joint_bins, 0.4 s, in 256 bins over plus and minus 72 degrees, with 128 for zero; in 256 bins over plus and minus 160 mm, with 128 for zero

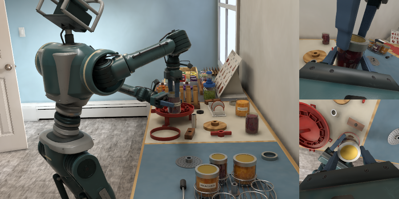R joints 111 27 -118 89 -69 73 74, 499 -130 222, -1 1 -100, -33 -94 0, 65. L joints 61 20 -91 81 13 14 -130, 502 -140 171, 25 -97 -9, -97 -25 0, 65. Torso joints 462. Base. Camera -694 -1379 699, 61 74 -28, 76 -65 -5

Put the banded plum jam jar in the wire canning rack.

128 128 128 128 128 128 128 132 129 128 127 127 128 129 129 212 128 128 128 128
